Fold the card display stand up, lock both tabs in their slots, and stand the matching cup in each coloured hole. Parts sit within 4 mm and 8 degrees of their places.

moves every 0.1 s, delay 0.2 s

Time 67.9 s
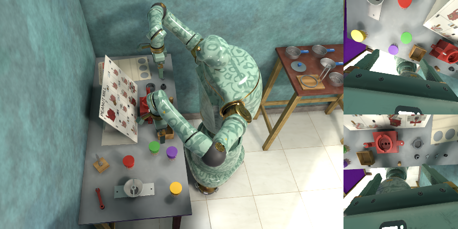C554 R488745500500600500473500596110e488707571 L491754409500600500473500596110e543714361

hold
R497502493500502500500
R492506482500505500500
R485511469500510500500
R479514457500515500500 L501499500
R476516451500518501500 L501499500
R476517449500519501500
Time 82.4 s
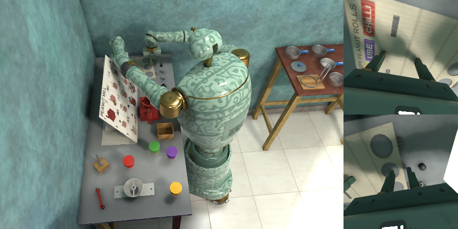C554 R474809574498600499598502519032e547757578 L424813565499600500598501519080e450746499

R493502499
R492500499
R493494499
R495487499
R493480499
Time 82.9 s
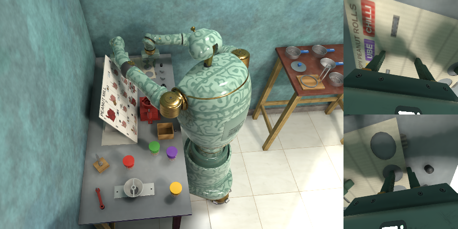C554 R471812574498600499598502519033e545759575 L424813565499600500598501519080e450746499

R489476498
R483474497500500503500
R479474496500500505495 L500508501
R475478495499500507500
R473485494498500507494
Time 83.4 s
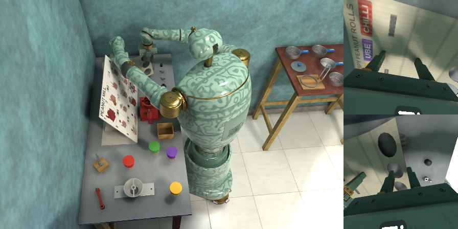C554 R467800573497600499598503519031e541752573 L424813565499600499598501519079e450746499

R482492496499500505500
R492498499500500503494
hold
R499501501500500500494
hold
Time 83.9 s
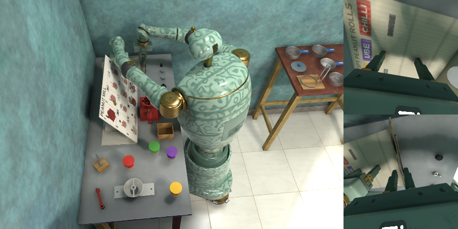C554 R459795571489599498598511519018e536748568 L424813565499600499598501519080e451746499

R499500500500500500496
hold
R499500500499500501497
hold
R500500501
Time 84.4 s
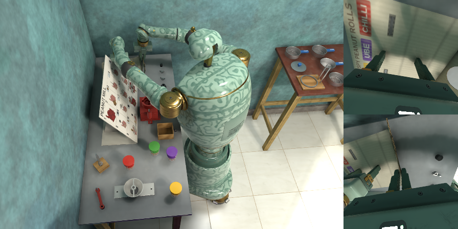C554 R459794571489599498598511519003e536748568 L424813565499600499598501519080e451746499

R499493501500500499500
R497486500500500499497
R493482499
R492482499
R494487499500500499504
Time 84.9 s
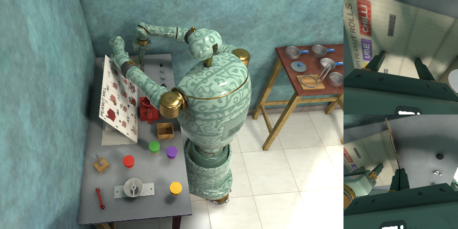C554 R457791571488599498597512519002e536746567 L424813565499600499598501519080e451746499

R499494500
R506502502
R510509502e509511513
R510514503
R509515502500501498500 L499507499499500502504
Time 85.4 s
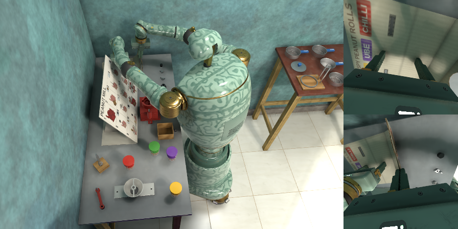C554 R456789571488599497597513520002e534743564 L424813565500600500598500519080e451746499

R511511500 L504506500
R515506499500502498500 L510505500499501502510
R521502497500503498500 L518504500499503502500
R526501497499504498500 L522504501499504502509
R531501497499504499500 L525504501499505502500
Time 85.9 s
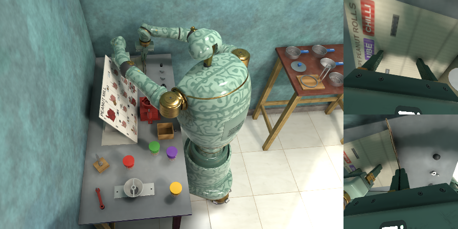C554 R462794571488599498598512517002e539749572 L426813565499600499598501518090e450745498

R532502496499504499500 L527505501499505501508
R532502496499505498500 L526505502499505501500
R529502496499504498500e520507513 L525505501499504501504
R523501498500503498500e516506509 L520504501500503501500
R517501498500502498540 L515504501500503502500
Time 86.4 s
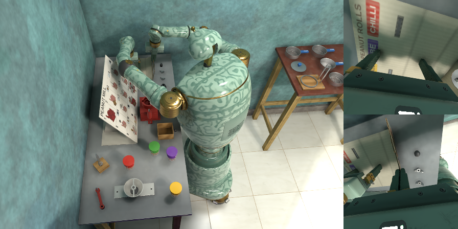C554 R478794569487599499599513509002e553753583 L439813566499600499600501509110e448742497

R509501499499501498540 L508504500
R503501499499500499534
R501500500 L502505500499500501500
hold
L501504500
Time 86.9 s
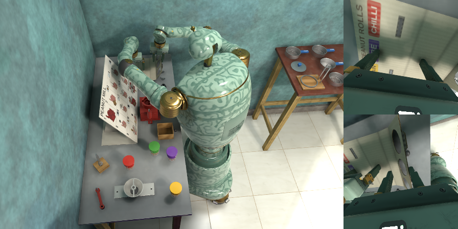C554 R484794569489599499599512507051e559755586 L444813566498600500600502506109e448740496

R500501500500500499535
R499509500501500496500
R498518500501500492523
R498523500501500492500
R498523500501500494506
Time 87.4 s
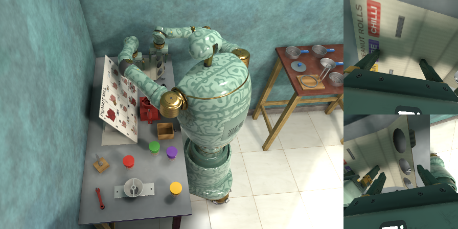C554 R484797569493600500600507507100e558755585 L444813566499600499600501506109e449741497

R498522500500500496500
R498520500500500498500 L501503500
R499516500 L499496500
R500513500 L496490500
R500511500 L488489499500500501497
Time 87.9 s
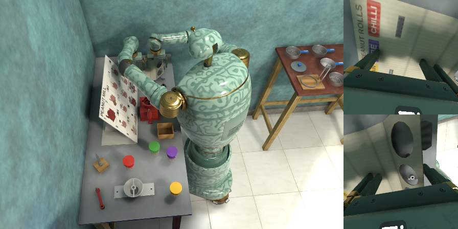C554 R482809569502600500600498507110e552758582 L444813566499600499600501506110e449741497

R500509499 L480494498500500499494
R500508499 L473499498500500498500
L468500498500500497496
L470499498501500497500
L477499499501500498500
